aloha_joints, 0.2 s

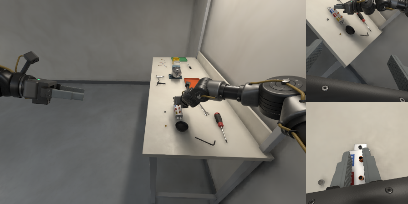R joints 95 18 -113 74 -37 -24 -47, 777 -137 60, 72 13 -68, 17 -99 0, 19. L joints 62 68 -23 122 -61 26 -65, 475 259 314, 35 -85 -40, -79 -49 37, 110. Torso joints 685. Camera 137 3 545, 79 3 -61, 4 -100 0
[1.079, 1.181, -0.407, 2.138, -1.069, 0.447, -1.135, 1.00, 1.655, 0.318, -1.980, 1.299, -0.643, -0.421, -0.823, 0.17, 0.685]

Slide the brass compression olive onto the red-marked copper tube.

[1.080, 1.181, -0.407, 2.138, -1.069, 0.446, -1.135, 1.00, 1.670, 0.339, -1.967, 1.421, -0.677, -0.472, -0.786, 0.17, 0.685]
